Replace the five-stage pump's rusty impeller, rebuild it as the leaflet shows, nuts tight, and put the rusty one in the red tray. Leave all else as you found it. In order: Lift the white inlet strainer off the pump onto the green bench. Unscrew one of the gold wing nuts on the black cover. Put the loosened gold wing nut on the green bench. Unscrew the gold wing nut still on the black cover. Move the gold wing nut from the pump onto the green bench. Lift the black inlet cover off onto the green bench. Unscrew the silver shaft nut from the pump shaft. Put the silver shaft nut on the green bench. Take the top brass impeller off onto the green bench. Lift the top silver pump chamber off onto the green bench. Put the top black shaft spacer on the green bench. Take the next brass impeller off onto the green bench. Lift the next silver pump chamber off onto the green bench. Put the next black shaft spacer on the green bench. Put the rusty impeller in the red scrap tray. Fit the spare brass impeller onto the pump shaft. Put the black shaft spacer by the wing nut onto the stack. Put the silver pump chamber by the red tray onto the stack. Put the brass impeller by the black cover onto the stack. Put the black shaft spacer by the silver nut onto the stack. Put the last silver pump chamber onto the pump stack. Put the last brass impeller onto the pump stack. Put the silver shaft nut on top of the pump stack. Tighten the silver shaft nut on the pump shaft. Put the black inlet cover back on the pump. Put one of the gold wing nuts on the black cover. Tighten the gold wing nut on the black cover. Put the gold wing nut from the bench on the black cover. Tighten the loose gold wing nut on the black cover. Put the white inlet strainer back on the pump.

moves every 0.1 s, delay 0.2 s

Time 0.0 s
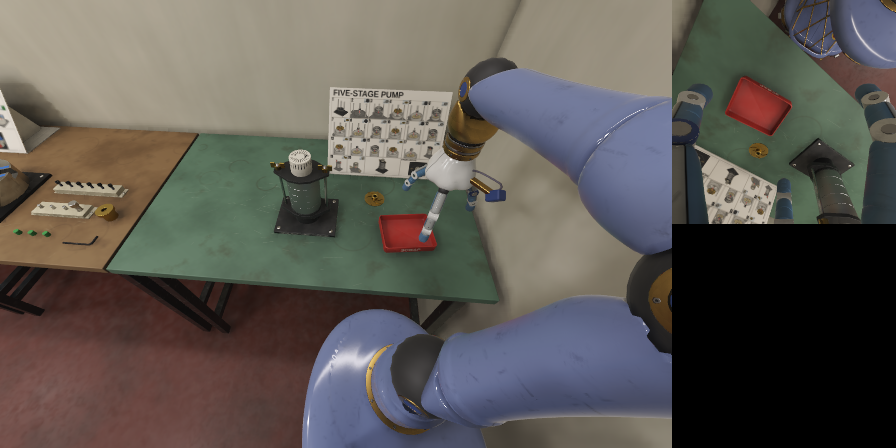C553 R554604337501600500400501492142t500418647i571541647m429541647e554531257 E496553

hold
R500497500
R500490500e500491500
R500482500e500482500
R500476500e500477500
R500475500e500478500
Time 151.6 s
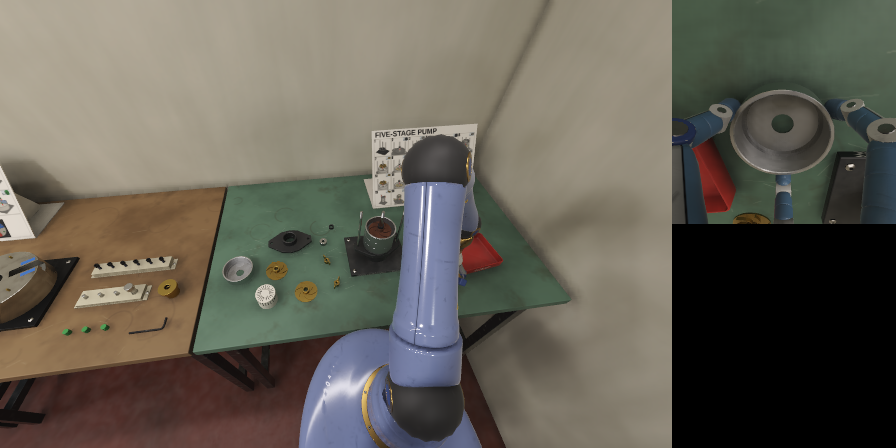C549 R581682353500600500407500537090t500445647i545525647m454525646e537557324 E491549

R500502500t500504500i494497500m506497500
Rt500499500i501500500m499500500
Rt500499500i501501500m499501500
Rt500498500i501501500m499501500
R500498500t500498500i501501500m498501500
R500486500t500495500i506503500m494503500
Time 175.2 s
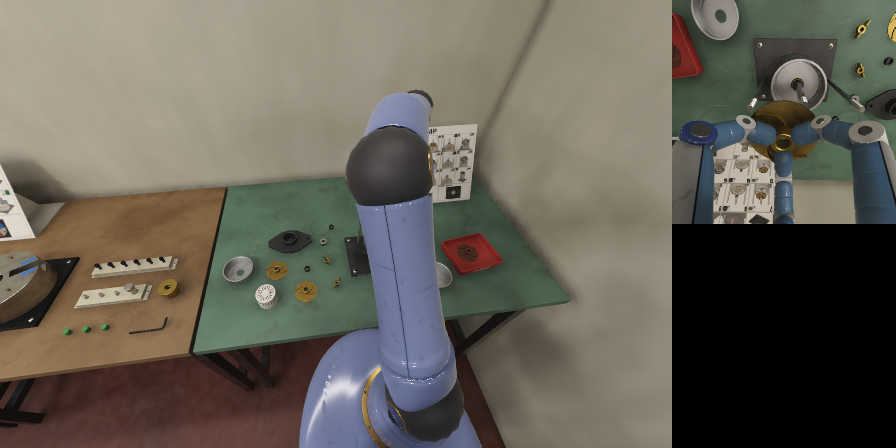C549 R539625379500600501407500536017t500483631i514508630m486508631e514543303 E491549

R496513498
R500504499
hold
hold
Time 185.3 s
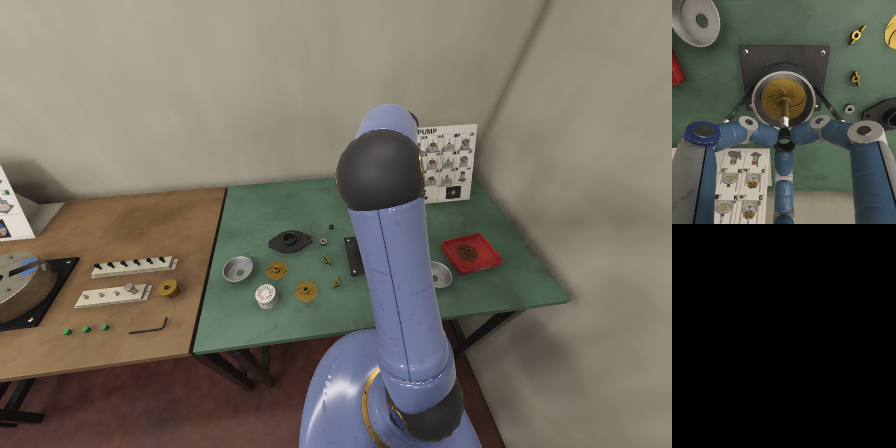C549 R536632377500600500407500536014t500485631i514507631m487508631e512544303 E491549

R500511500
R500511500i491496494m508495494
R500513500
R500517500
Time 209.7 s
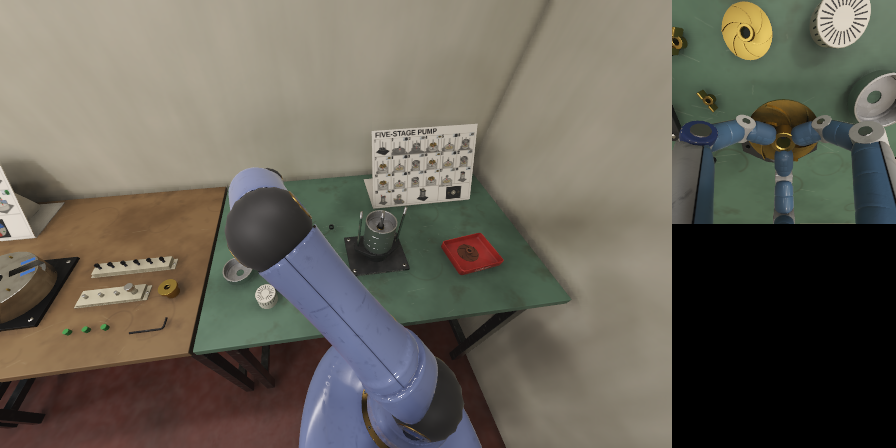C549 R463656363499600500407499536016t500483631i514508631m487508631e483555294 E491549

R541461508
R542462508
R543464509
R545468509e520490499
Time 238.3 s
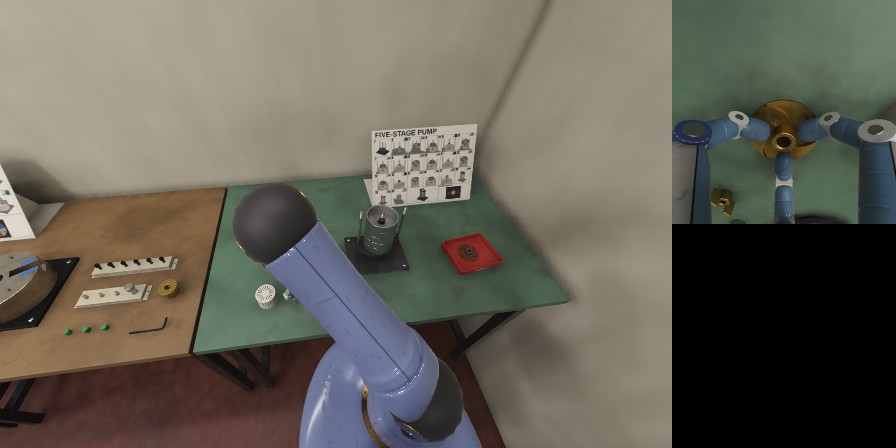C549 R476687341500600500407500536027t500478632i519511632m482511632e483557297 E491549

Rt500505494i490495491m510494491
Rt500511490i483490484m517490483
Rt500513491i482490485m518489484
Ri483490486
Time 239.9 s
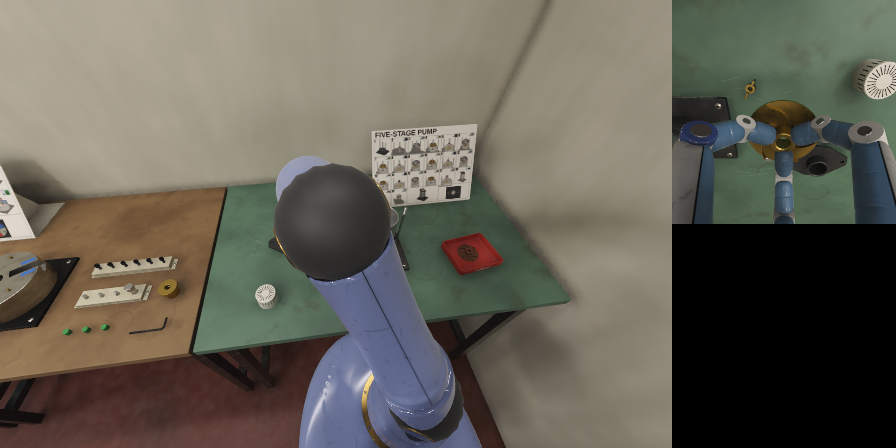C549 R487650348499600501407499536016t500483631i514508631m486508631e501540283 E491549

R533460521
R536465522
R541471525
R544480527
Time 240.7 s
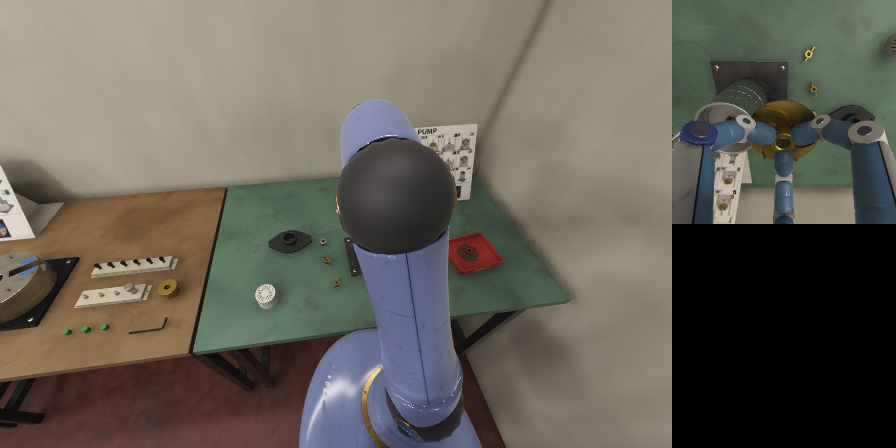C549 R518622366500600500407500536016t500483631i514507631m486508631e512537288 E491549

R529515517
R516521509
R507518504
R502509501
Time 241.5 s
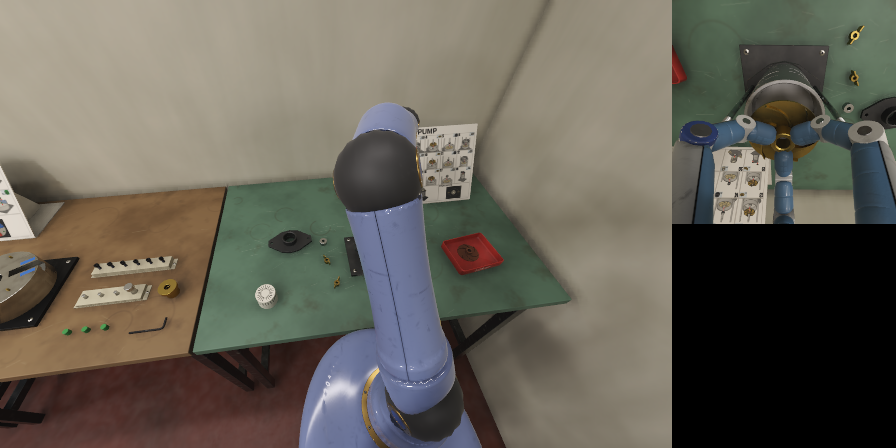C549 R536630377500600500407500536016t500483631i514507631m486508631e512544303 E491549

R499509500
R499511500
R500510500
R500509500
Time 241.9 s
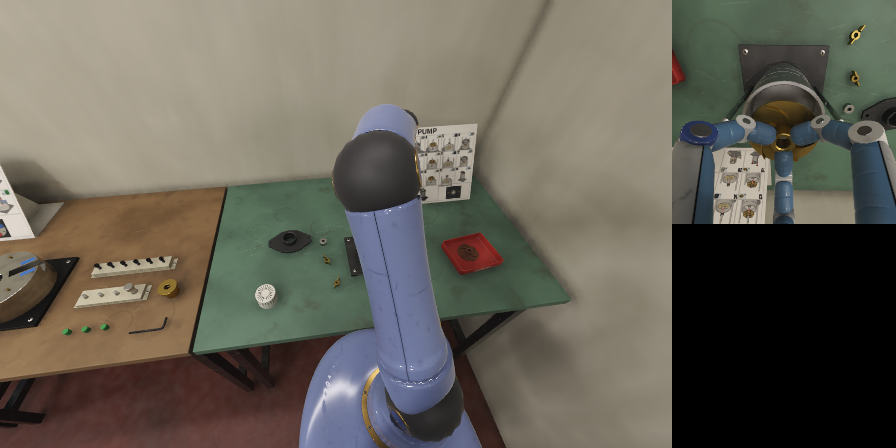C549 R535633377500600500407500536016t500483631i514507631m486508631e511545304 E491549

R500508500
R500508500
R500509499
R500509499
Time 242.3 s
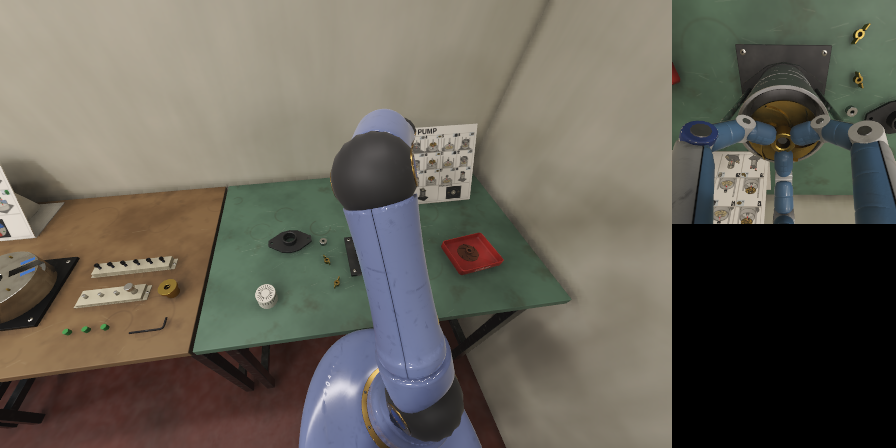C549 R535636377500600500407500536016t500483631i514507631m486508631e511545305 E491549

R500508500
R500504500
R500501500m517489486
hold
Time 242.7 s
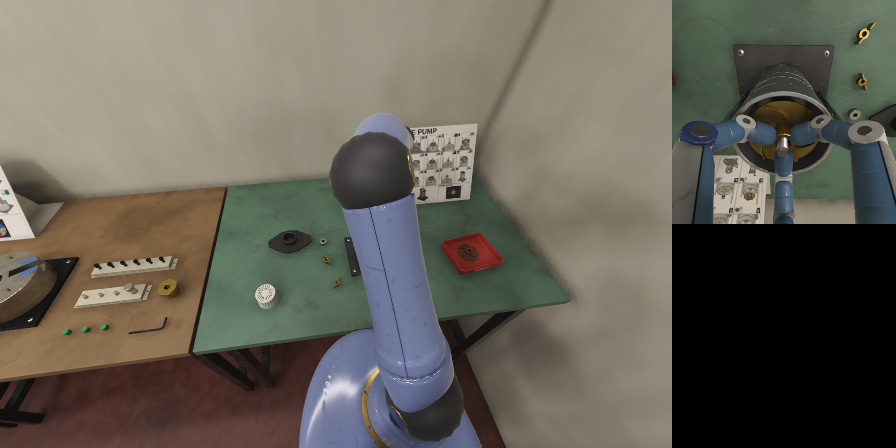C549 R535640377500600500407500536016t500483631i514507631m486508631e511546306 E491549

hold
R500501500t500507496i491495494m509494494
R500502500t500501500i499500500m501500500
Rt500499500i501500500m499500500
Rt500498500i502501500m499501500
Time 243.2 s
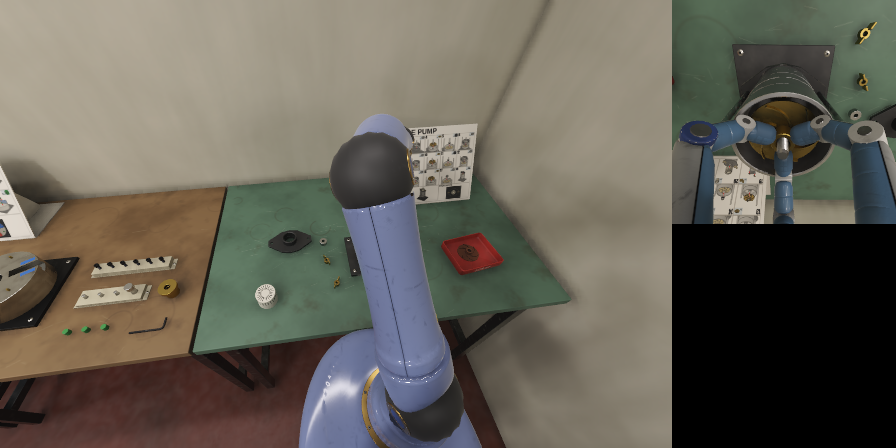C549 R535641377500600500407500536016t500483631i514507631m486508631e511546306 E491549

Rt500497500i502501500m498501500
R500500500t500497500i502502500m498501500
R500491500t500497500i503502500
R500480500t500497500e499496494
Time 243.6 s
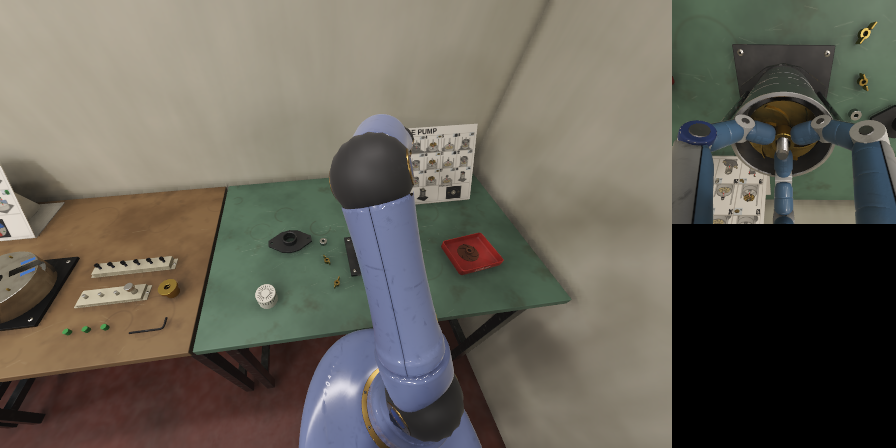C549 R535641377500600500407500536018t500482631i515507631m485508631e511546306 E491549

R500469500t500499501i502501501m499501500
R500465500i501501501m499501500
R500469500t500500501
R500477500i501501501m499501501
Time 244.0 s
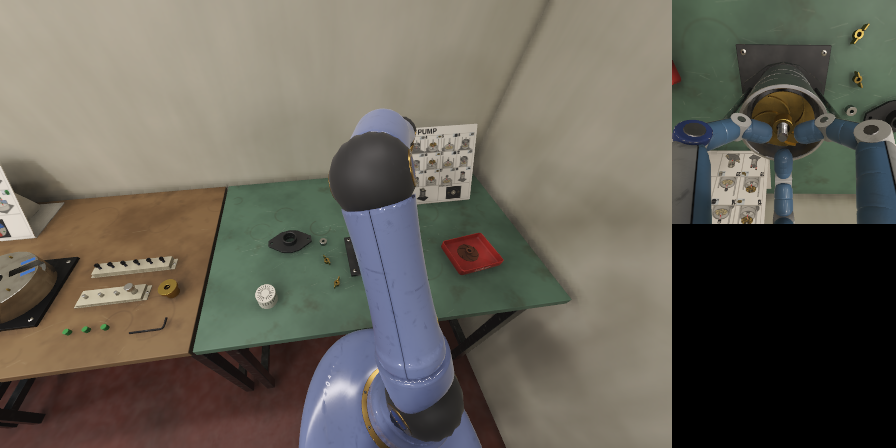C549 R535631377500600500407500536024t500479631i517509631m483509632e512544302 E491549

R500487500m499501501
hold
hold
hold
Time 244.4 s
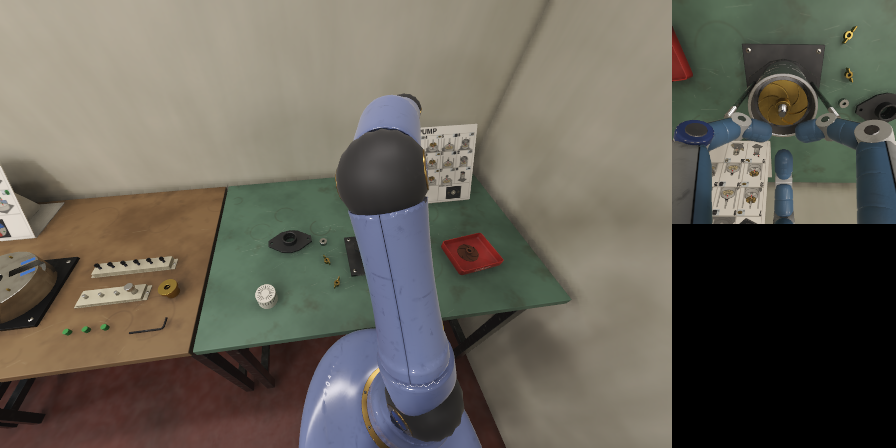C549 R535623377500600500407500536026t500479632i518510632m482510632e513543301 E491549

Rt500499501i501501501
Rt500493506i507504506m493504506
Rt500476514i522513515m477513515
Rt500459515i537522515m463522515
Rt500453508i543525507m457525507
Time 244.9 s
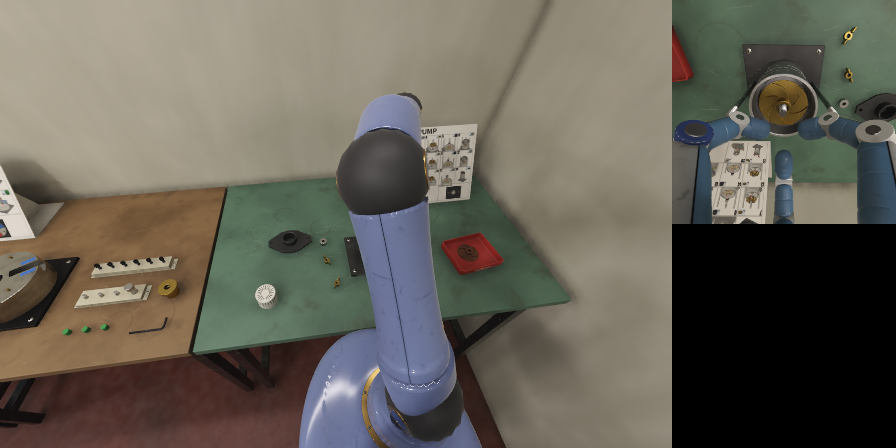C549 R535623377500600500407500536035t500474636i522513636m478513636e513543301 E491549

Rt500463500i532519500m468519500
hold
hold
hold
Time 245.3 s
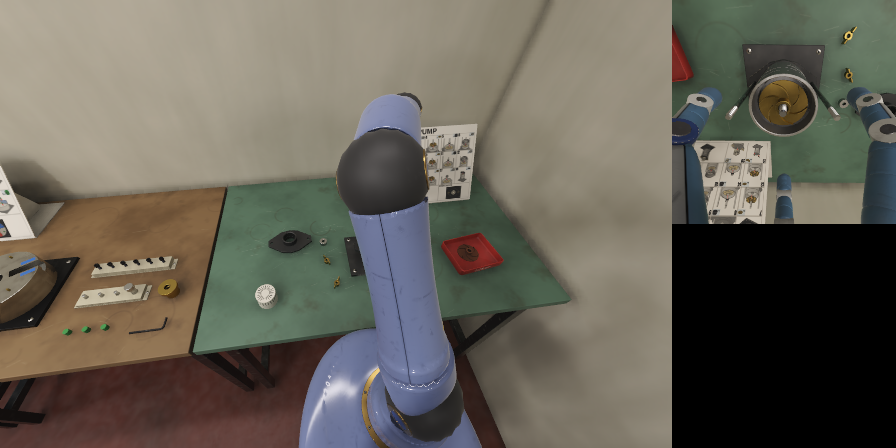C549 R535623377500600500407500536140t500422648i568539648m432539648e513543301 E491549

hold
R487498503t500505500i498498500m503498500
R472497507t500514500i493495500m508495500
R458498511i490494500m510494500
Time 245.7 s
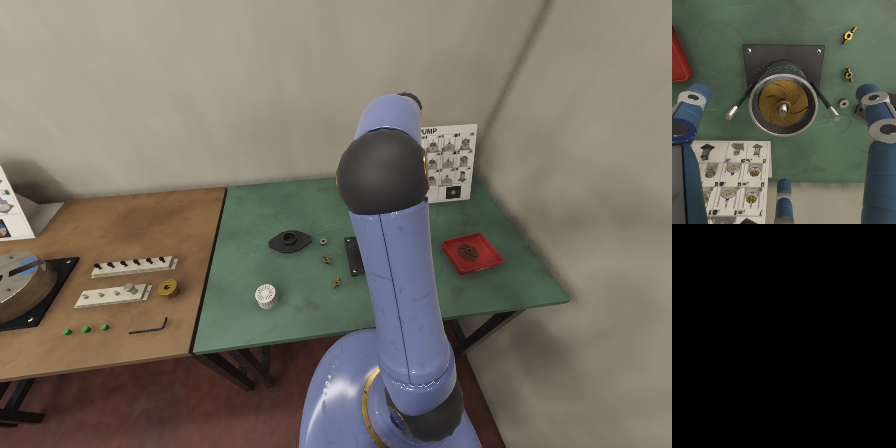C549 R535623377500600500407500536142t500418646i571541647m429541647e513543301 E491549

R450500513t500509499i491495499m509495499e480510506
R447503514t500505500i491495499m509495499e477513508
R447508513t500504500i491495499m509495499e478515509
R453520512t500504500i490494500m510494500e479517511
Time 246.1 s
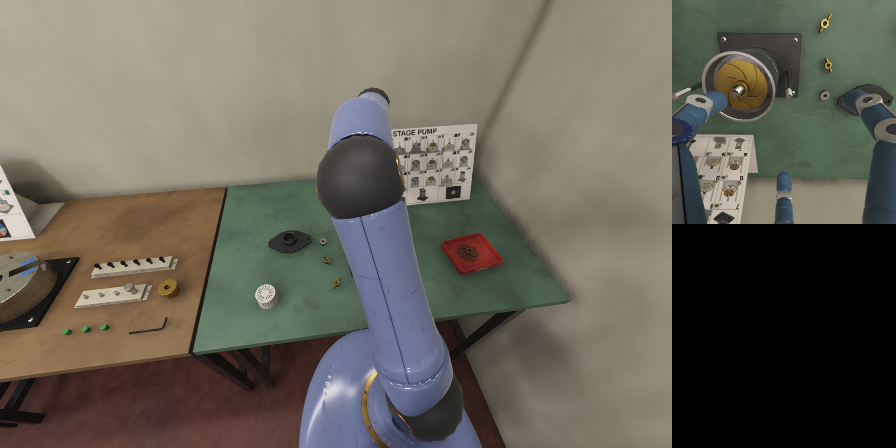C549 R514623383501600500407501536117t500434646i558534647m442533647e504547303 E491549

R459532510t500505500i489494500m511494500
R469542508t500507500i489494500m511494500
R477549506t500508500i489494500m511494500
R484553504t500509500i489494500m511494500
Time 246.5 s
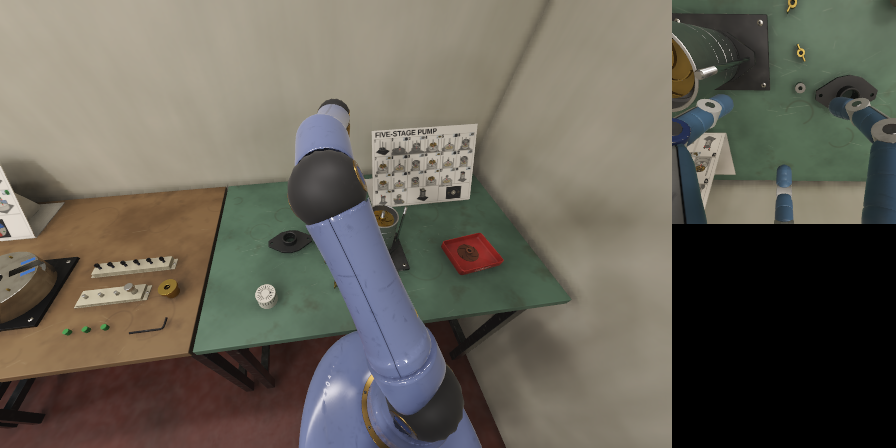C549 R498633387501600500407501536097t500439646i547527646m453527646e498552306 E491549

R488554503t500508500i490494500m510494500e485522513
R490553502t500508500i490494500m510494500
R492551502t500509500i490494500m510494500
R495542502t500512500i491495500m505497500
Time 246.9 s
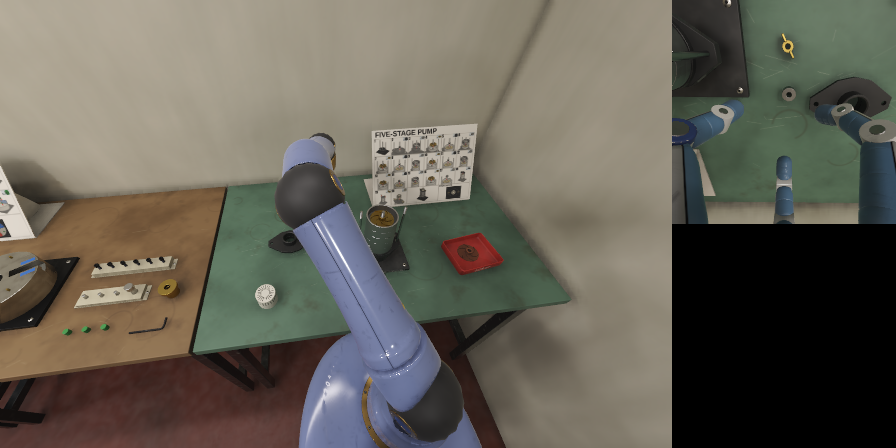C549 R491655389500600499407501536071t500449646i535520646m465520646e491561312 E491549

R499530501t500512500i496498500m504497500
R500515500t500512500i497498500m503498500
R500505499t500504499i495497498m505497498
Rt500517494i476486489m524486489
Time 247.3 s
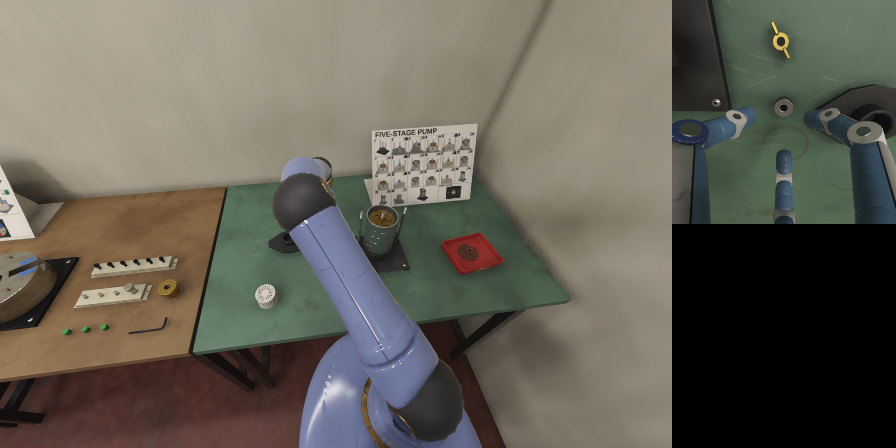C549 R489670389500600500407500536050t500463647i526515646m473516646e488569317 E491549

Rt500504500i500500501m500500501
Rt500511497i489494496m511494496
R500501500t500496503i512507505m489507505
R500508500t500496502m492505503
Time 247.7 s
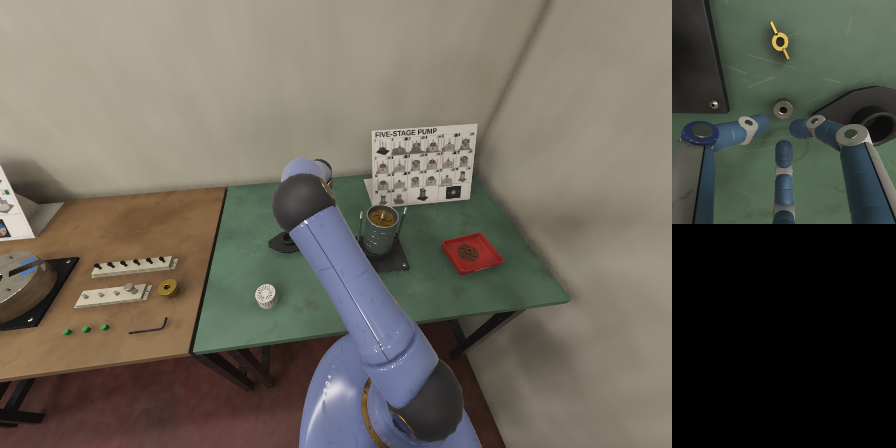C549 R489671389500600500407500536025t500475644i515509643m484509643e488569317 E491549

R500517500
R501525500
R501527500e494516508
R500523500
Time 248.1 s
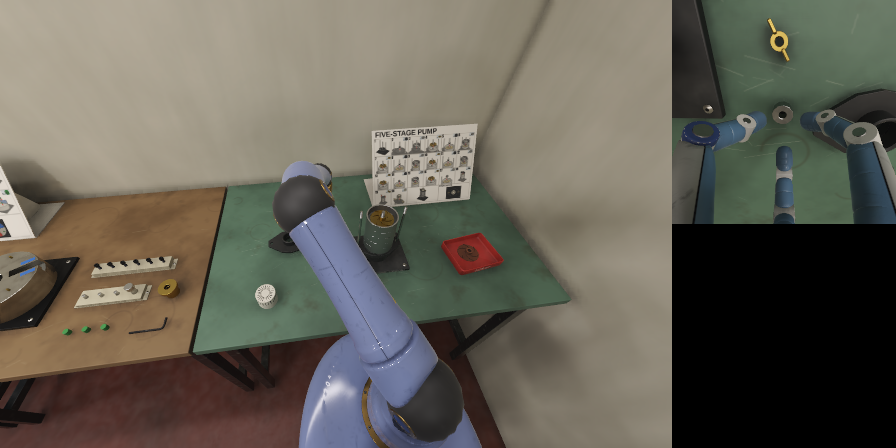C549 R489676389500600500407500536040t500471646i524514646m476514647e488571318 E491549

R500517500
R501509500
R500503500
hold
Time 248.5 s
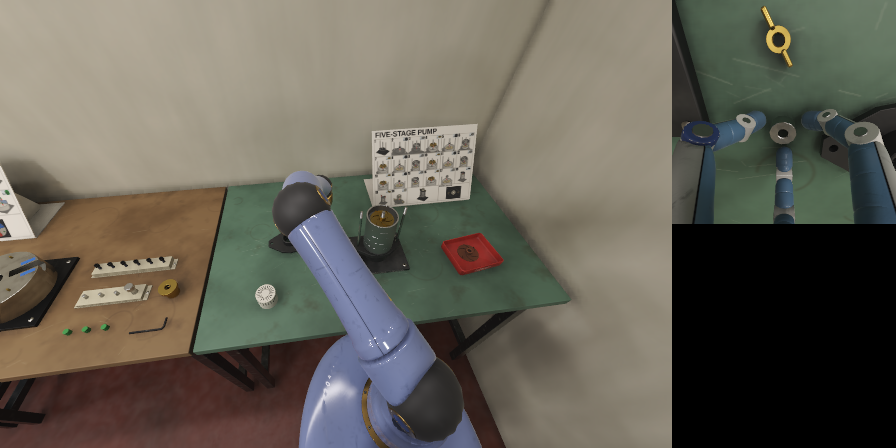C549 R489685389500600500407500536041t500471646i524514647m476514647e486577321 E491549

hold
Rt500502500i498499500m503498500
Rt500508500i493496500m507496500
Rt500512500i490494500m511494500
Rt500512500i490494500m511494500
Rt500502499i497499499m503498499
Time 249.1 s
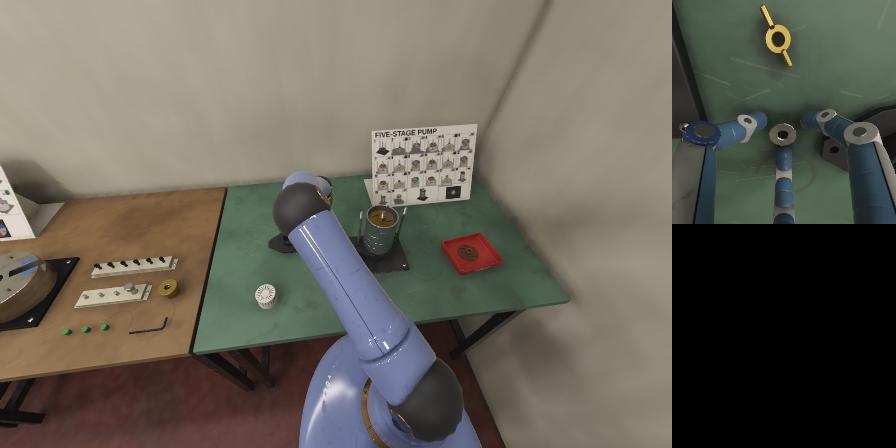C549 R489685389500600500407500536032t500476647i521512647m479512647e486577321 E491549

Rt500506496i491495494m510494494
Rt500512493i483490490m517490489
Rt500515492i481489488m520489488
Rt500515493i481490489m519490489
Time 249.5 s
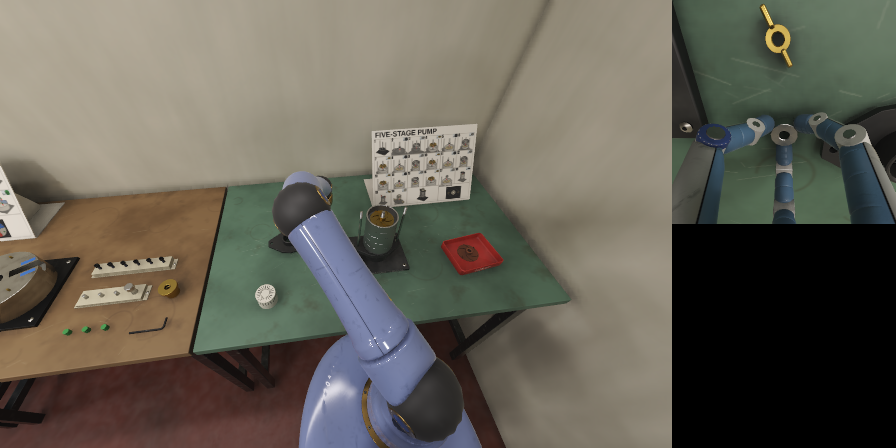C549 R489685389500600500407500536022t500481646i517509646m484509646e486577321 E491549

hold
hold
R500486500
R500472500
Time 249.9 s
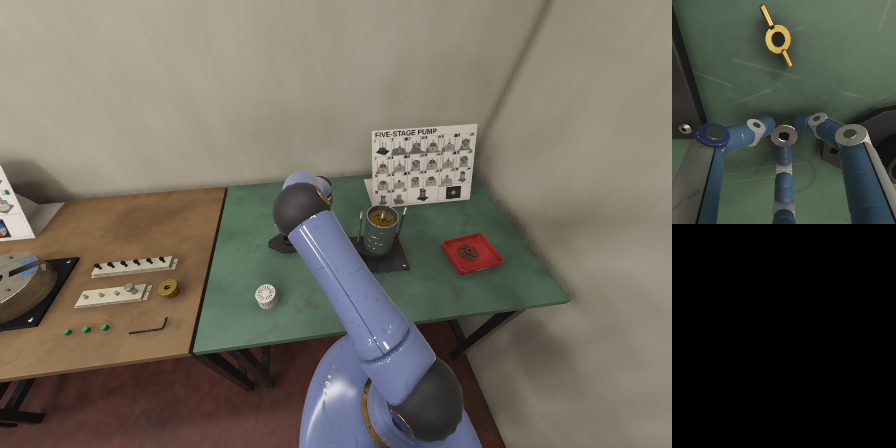C549 R489685389500600500407500536021t500482645i516509645m484509646e486577321 E491549

R501457499500499500500
R503448499499496500500
R506444499499490500500e510474485
R508445498500485500500
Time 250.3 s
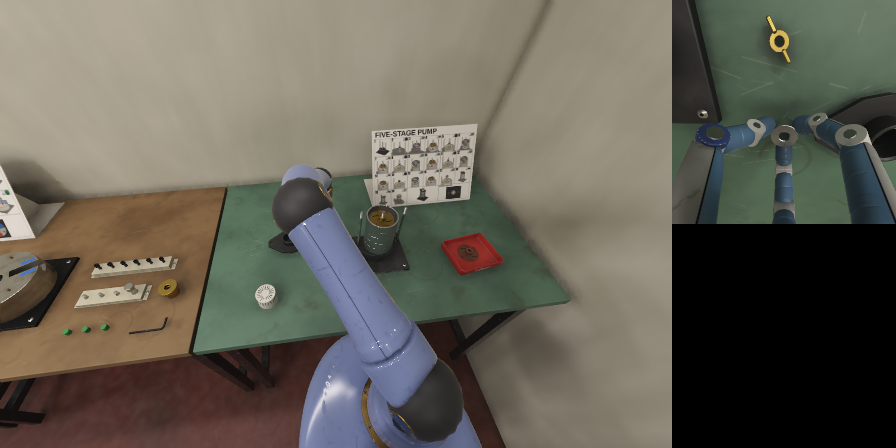C549 R489672389500600500406500535021t500482645i516509645m484509646e489568317 E491549

R510447497500481500500
R511449497499480500500
R512451498499480499500
R512452498500480499500
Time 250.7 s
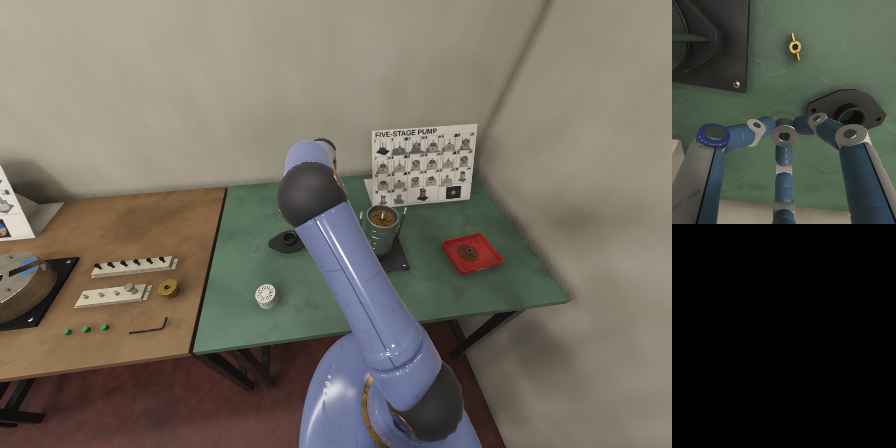C549 R493649388499600501401499513021t500482645i516509645m484509646e495557311 E491549

R516456496500479500500e515484490
R521462494499479500500
R526469494499480499500
R530476493500480500500
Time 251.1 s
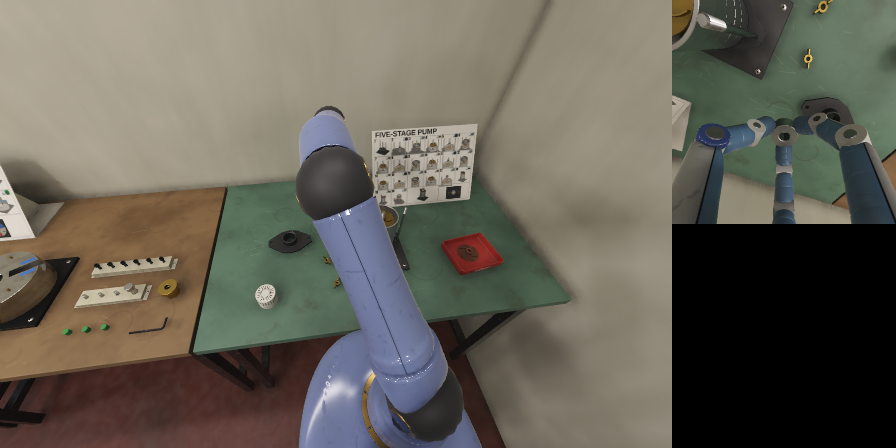C549 R499630387500600500401500484021t500482645i516509645m484509646e502550306 E491549

R536483491500480500500
R542489489500480499500
R545495488499480499500
R547499488499481500500
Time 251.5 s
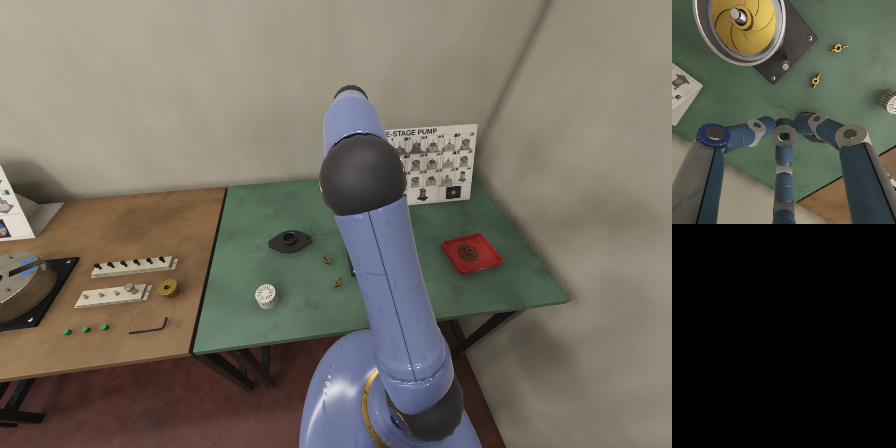C549 R510622384500600501409500459021t500482645i516509645m484509646e509545303 E491549

R544505489500483500500
R536512490500485499500
R523519493500490499500e503500502
R511522497
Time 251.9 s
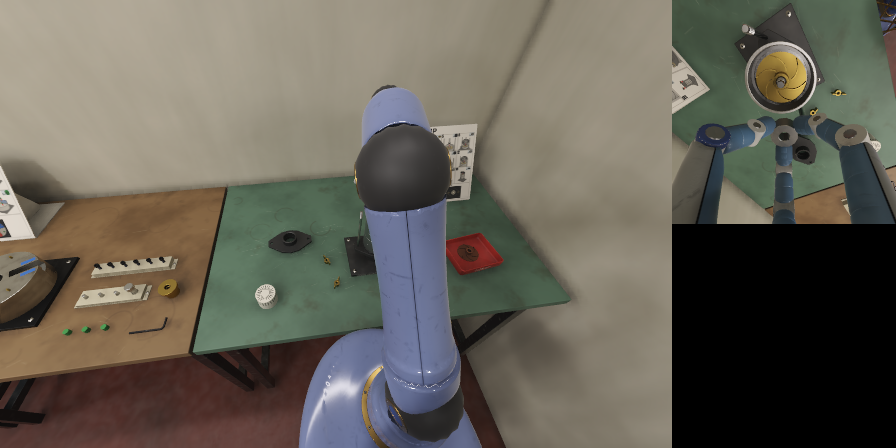C549 R529621379499600500423499436021t500482645i516509645m484509646e518541300 E491549

R503515499
R501505500
hold
R500500500
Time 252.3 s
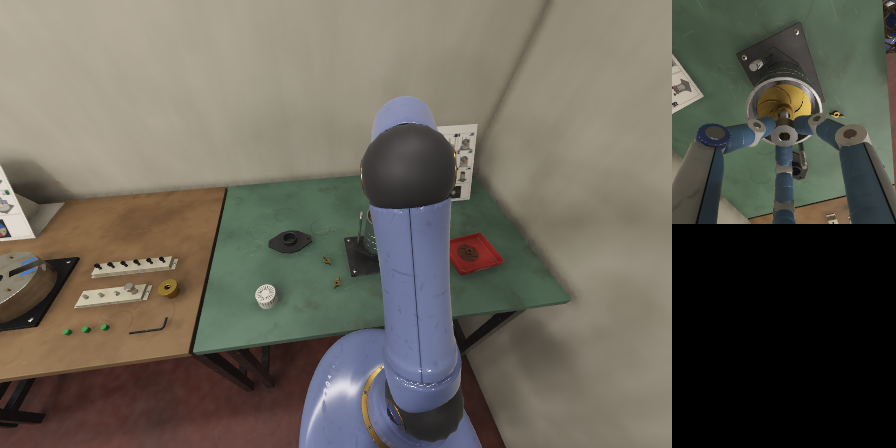C549 R536629377500600500429500429021t500482645i516509645m484509646e519541301 E491549

hold
hold
R500505500
R501510500
R501512500
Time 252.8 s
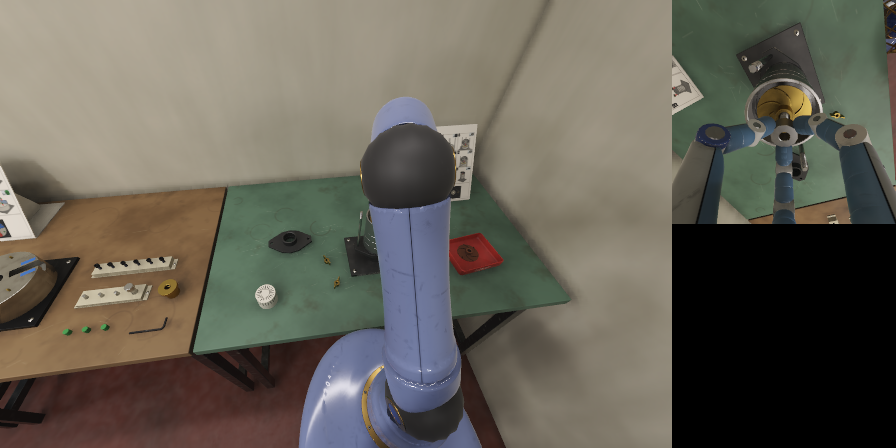C549 R536629377500600500429500429021t500482645i516509645m484509646e519541301 E491549

R500509500500499500500
R500505500
hold
hold
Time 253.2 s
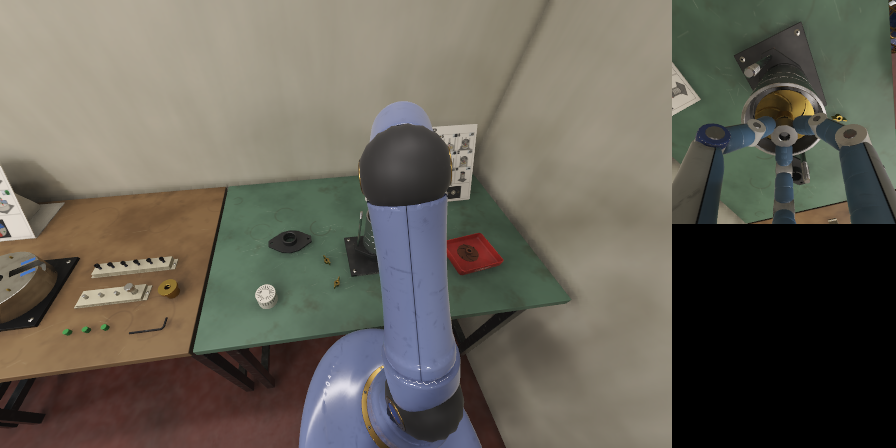C549 R536634377500600500430500429021t500482645i516509645m484509646e518542303 E491549

R500501500500523500500t500516492i479487487m522488486
R499501500500545500500i478487487
R499500500500555500500e486505501
R500500500500556500500
